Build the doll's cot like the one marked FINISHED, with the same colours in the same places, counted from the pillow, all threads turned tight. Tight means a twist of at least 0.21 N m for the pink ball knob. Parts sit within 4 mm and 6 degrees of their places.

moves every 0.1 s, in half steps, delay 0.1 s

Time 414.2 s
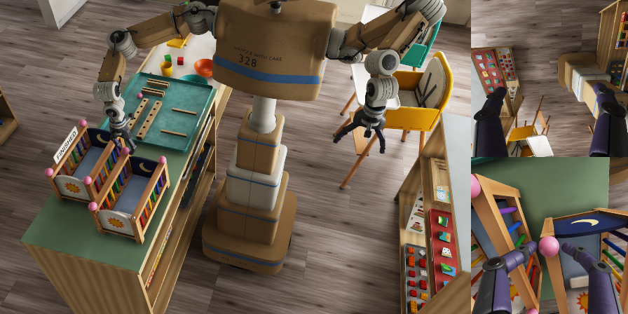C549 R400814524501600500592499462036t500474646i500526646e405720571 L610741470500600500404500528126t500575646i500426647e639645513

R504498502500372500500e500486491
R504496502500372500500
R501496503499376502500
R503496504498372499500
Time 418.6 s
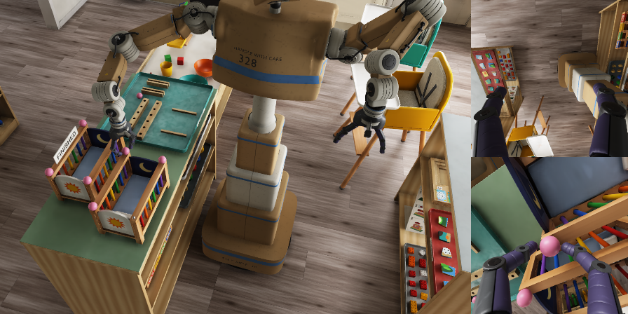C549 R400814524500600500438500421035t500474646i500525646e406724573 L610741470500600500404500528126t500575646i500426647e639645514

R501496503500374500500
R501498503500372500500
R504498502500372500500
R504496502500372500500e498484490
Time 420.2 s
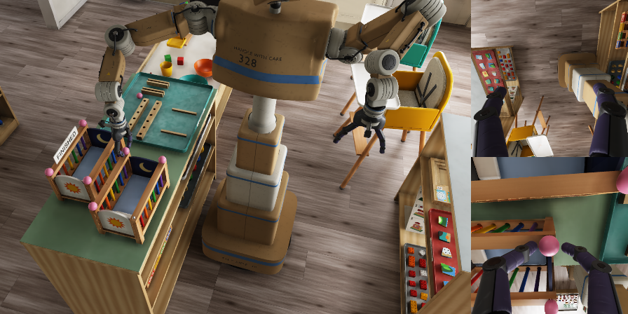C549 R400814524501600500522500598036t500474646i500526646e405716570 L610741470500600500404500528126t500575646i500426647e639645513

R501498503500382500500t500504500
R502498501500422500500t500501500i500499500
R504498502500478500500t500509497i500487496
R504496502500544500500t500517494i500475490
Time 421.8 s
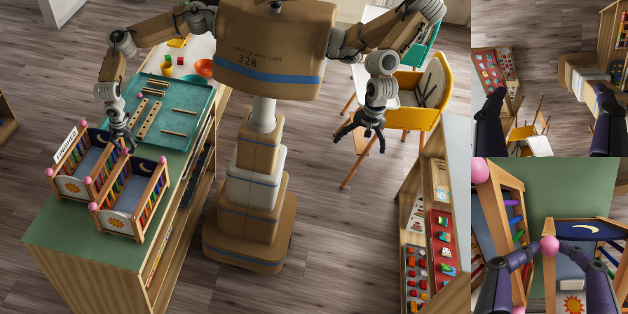C549 R400814524500600500591500459025t500479645i500520646e405719571 L610741470500600500404500528126t500575646i500426647e639645513

R503498504500628500500
R504498502500628500500t500515495i500478491
R504498502500628500500
R504498502500630500500e503506495
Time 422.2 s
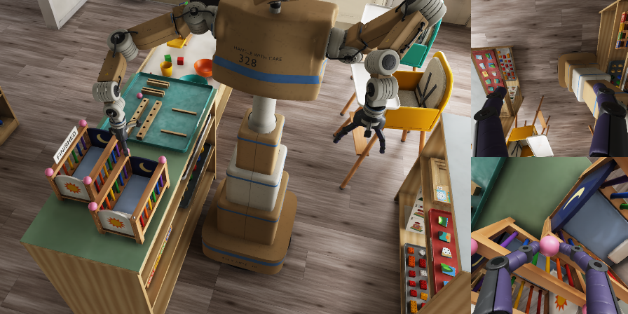C549 R400814524500600500524500403025t500479645i500520646e406722572 L610741470500600500404500528126t500575646i500426647e639645513

R504498502500626500500
R504498502498626499500
R504498502498626499500t500514495i500479492
R504498502500626500500
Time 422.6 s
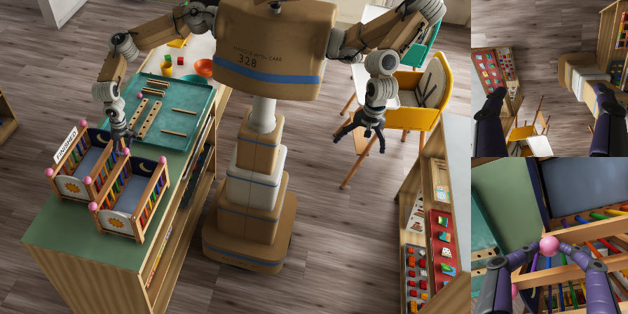C549 R400814524500600500439500421025t500479645i500520646e406723572 L610741470500600500404500528126t500575646i500426647e639645514

R504498502500616500500t500510497i500484495
R504498502500580500500t500504499i500494498
R504498502500540500500t500499500i500501500
R502498501500514500500t500497500i500503500
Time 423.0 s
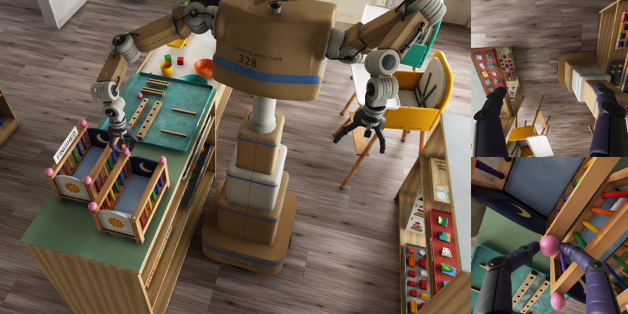C549 R400814524500600500403500478026t500479646i500521646e407726573 L610741470500600500404500528126t500575646i500426647e639645513

R502498501t500496500i500503500
hold
Rt500499500
Ri500501500
Rt500499500i500501500
R502496501499474502500
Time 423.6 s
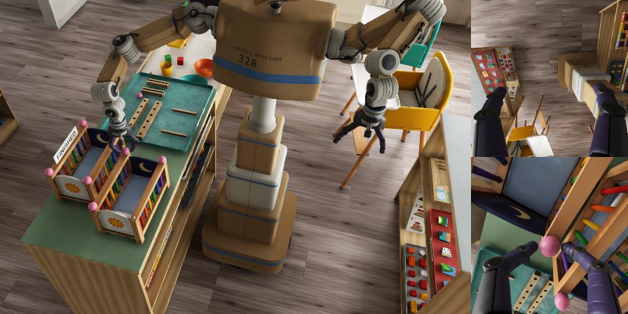C549 R400815524500600500402500481034t500475646i500525647e407726573 L610741470500600500404500528126t500575646i500426647e639645513

R502496501499426502500i500501500
R504496502500390500500
R504498502500374500500
R503498504500374500500e497486492
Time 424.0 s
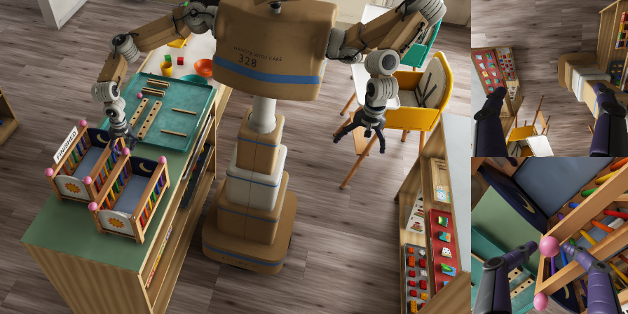C549 R400815524500600500419500441035t500474646i500526647e407725573 L610741470500600500404500528126t500575646i500426647e639645514

R502496501500374500500
R501496503500372500500
R504498502500374500500
R503496504500372500500
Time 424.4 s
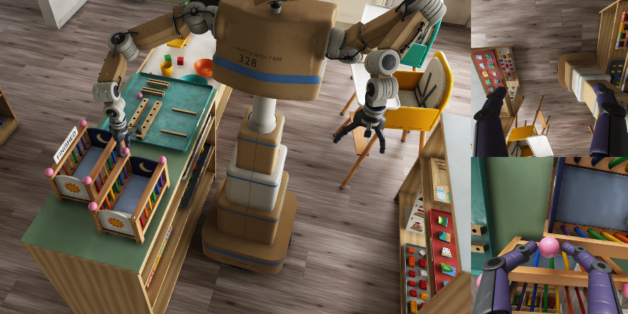C549 R400815524500600500495500400036t500474646i500526647e406723572 L610741470500600500404500528126t500575646i500426647e639645513

R502496501500372500500
R502496501500374500500
R503498504500374500500
R503496504500374500500
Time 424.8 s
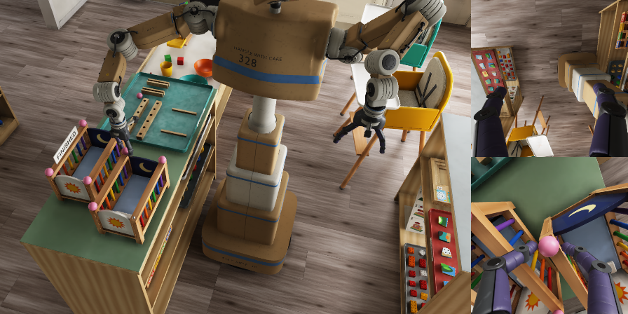C549 R400815524500600500576500435036t500474646i500526647e406721571 L610741470500600500404500528126t500575646i500426647e639645513

R501496503500372500500e499486488
R502496501499374502500
R502496501499372502500
R503498504500374500500
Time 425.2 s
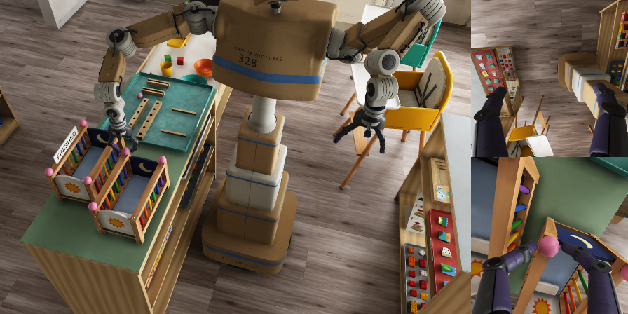C549 R400815524500600500598500518036t500474646i500526647e405718570 L610741470500600500404500528126t500575646i500426647e639645513

R502498501500374500500
R502496501500374500500
R503496504500372500500
R503496504500372500500t500504500i500495500
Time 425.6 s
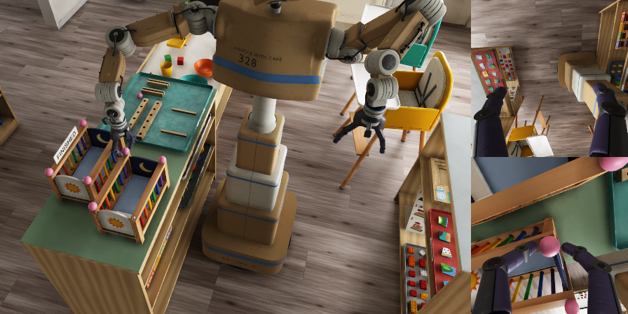C549 R400815524500600500548500588036t500474646i500526647e405717570 L610741470500600500404500528126t500575646i500426647e639645513

R502496501500374500500e501484489
R502496501500402500500t500504500i500495500
R502496501500446500500t500501500i500499500
R503498504500510500500t500508497i500486495
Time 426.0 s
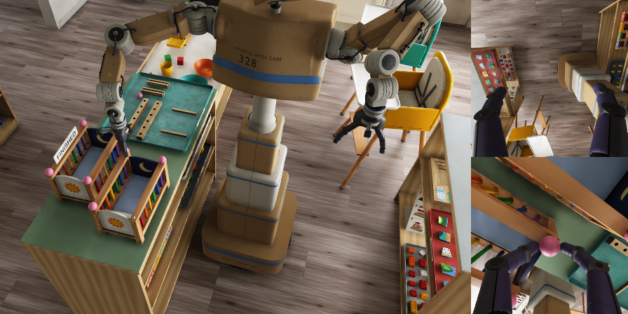C549 R400815524500600500467500595030t500477646i500523647e405714568 L610741470500600500404500528126t500575646i500426647e639645514

R501498503500572500500t500516494i500474489
R501498503499612502500t500520492i500468485
R502498501499624502500i500470486
R502498501500626500500t500520492
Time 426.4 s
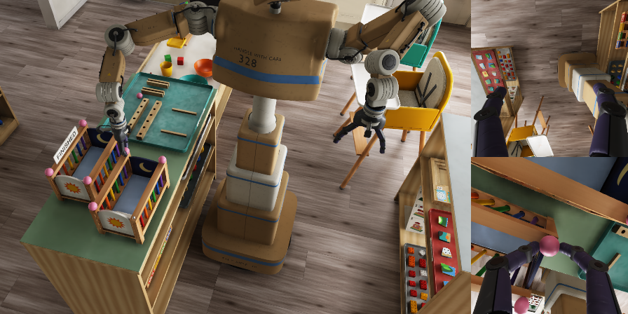C549 R400815524500600500503500600025t500479645i500520646e405715569 L610741470500600500404500528126t500575646i500426647e639645514

R501498503500626500500i500471487
R501498503500628500500i500472488
R501498503500626500500t500519493i500473488
R503498504500628500500t500518493e503506499
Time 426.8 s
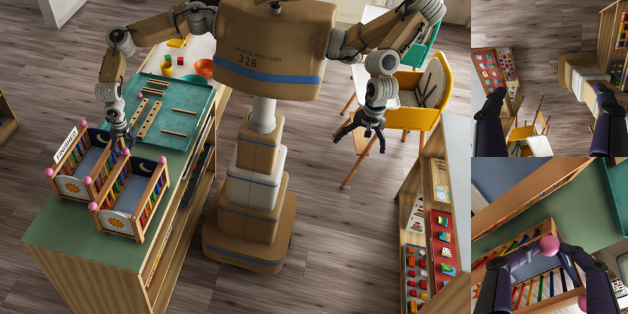C549 R400815524500600500579500561025t500479645i500520646e405718570 L610741470500600500404500528126t500575646i500426647e639645514

R503498504500626500500i500474489
R503498504500628500500
R503498504500630500500
R505498504500626500500
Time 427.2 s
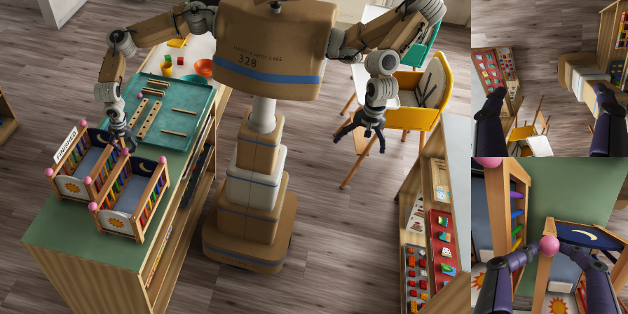C549 R400815524500600500597500475025t500479645i500520646e405719571 L610741470500600500404500528126t500575646i500426647e639645514

R505498504500626500500
R505498503501628498500
R505498503501628498500
R505498503500628500500
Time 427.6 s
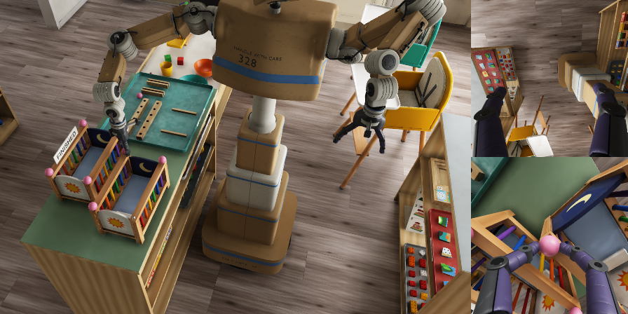C549 R399815524500600500541500409025t500479645i500520646e406722572 L610741470500600500404500528126t500575646i500426647e639645514

R505498503500626500500e503506499
R506498501500626500500
R506498501500626500500
R506498501500628500500t500517494i500475490
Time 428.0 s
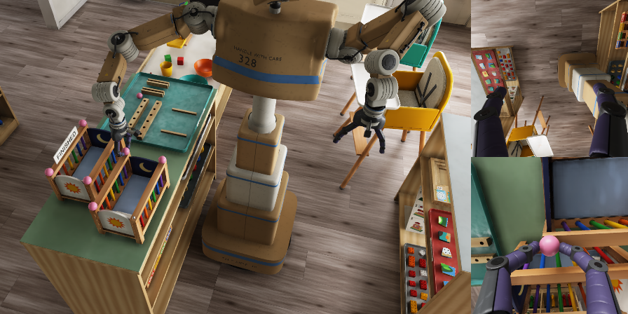C549 R399815524500600500455500411025t500479645i500520646e406723572 L610741470500600500404500528126t500575646i500426647e639645514

R504498500498628499500
R504498500498600499500t500509497i500487496
R504498500500562500500t500501500i500499500
R505498498500526500500t500498500i500502500
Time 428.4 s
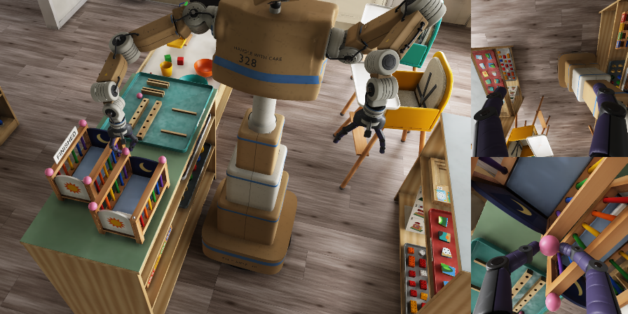C549 R400815525500600500403500474025t500479645i500520646e407726573 L610741470500600500404500528126t500575646i500426647e639645513

Rt500497500i500503500
hold
hold
hold
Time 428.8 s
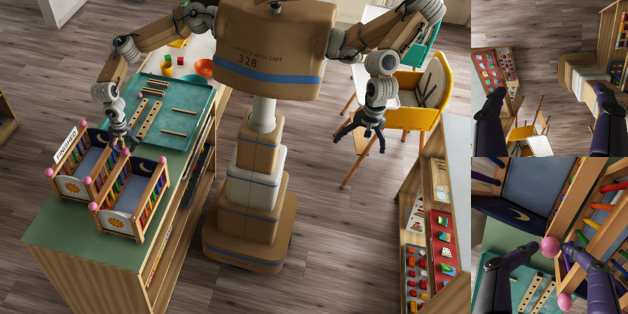C549 R400815524501600500401501485032t500476645i500524646e407726573 L610741470500600500404500528126t500575646i500426647e639645513

R501494503499474502500
R501494503499442502500
R501494503500410500500
R501494503500388500500t500499500i500501500
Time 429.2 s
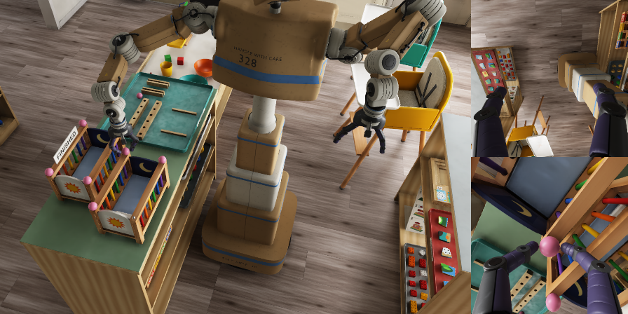C549 R400815524500600500409500459032t500475645i500524646e407726573 L610741470500600500404500528126t500575646i500426647e639645514

R502494501500380500500e497484492
R504496502500374500500t500498500
R502496501500374500500i500501500
R504498502500374500500
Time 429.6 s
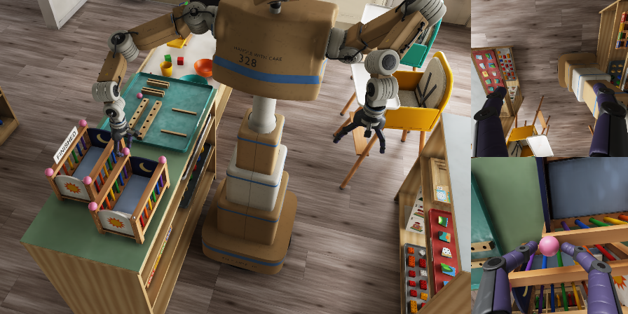C549 R400814524500600500469500405035t500474646i500525646e406723572 L610741470500600500404500528126t500575646i500426647e639645513

R502496501500374500500
R503496504500376500500
R501496503500376500500
R501498503500380500500
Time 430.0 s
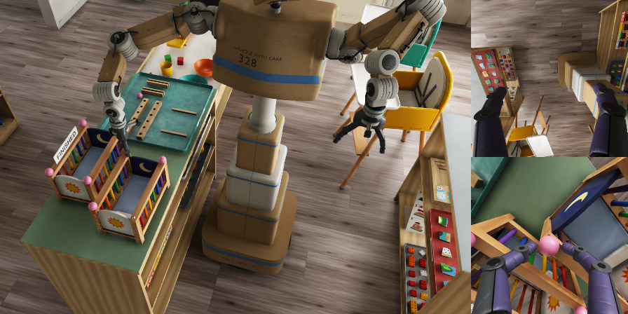C549 R400814524500600500555500416036t500473646i500526646e406721572 L610741470500600500404500528126t500575646i500426647e639645513

R502496501500400500500t500503500i500494499
R504496502500422500500t500499500i500500501
R504496502500456500500t500503500i500495499
Rt500499501i500502501
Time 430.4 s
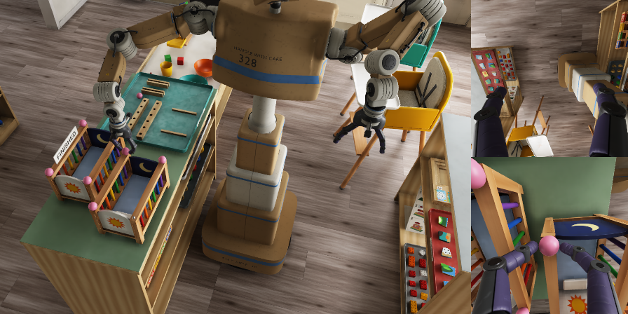C549 R400814524500600500594500467033t500474646i500524646e406720571 L610741470500600500404500528126t500575646i500426647e639645513

R501498503499498502500i500502500
hold
hold
R504496502t500506500i500495500
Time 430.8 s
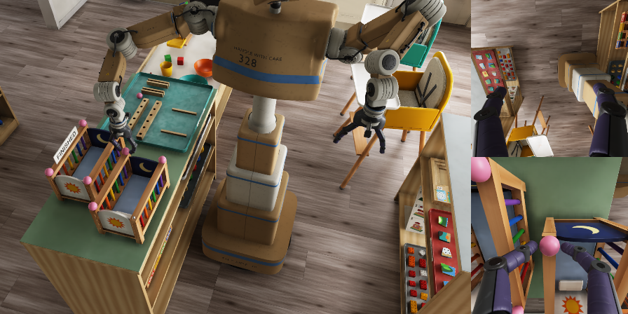C549 R400814524500600500595500470035t500474646i500525647e405720571 L610741470500600500404500528126t500575646i500426647e639645513

Ri500495500
Rt500506500i500495500
Rt500502499i500499500
Rt500510496i500487496
Rt500518493i500475490
R504498502500504500500t500524489i500467484
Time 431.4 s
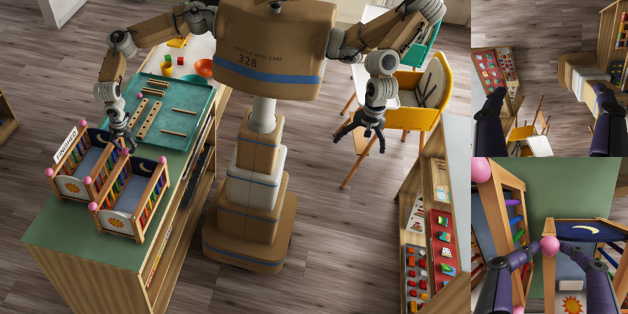C549 R400814524500600500595500470026t500478646i500521647e405720571 L610741470500600500404500528126t500575646i500426647e639645513

R504500502500526500500
R504502502500554500500t500524490e503502495
R504502502498586499500
R504504502498610499500
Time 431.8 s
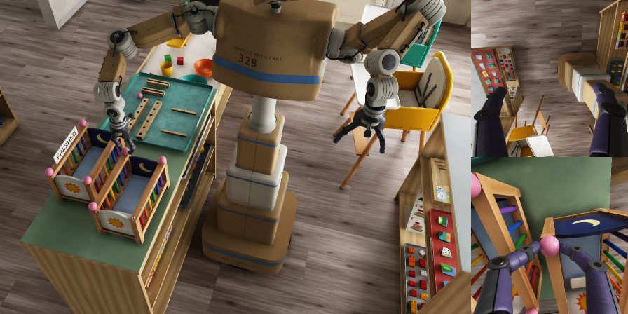C549 R400815524500600500585500447024t500480646i500520646e405720571 L610741470500600500404500528126t500575646i500426647e639645513

R504504502500624500500
R504504502501628498500
R502504501501624498500
R502504501500624500500
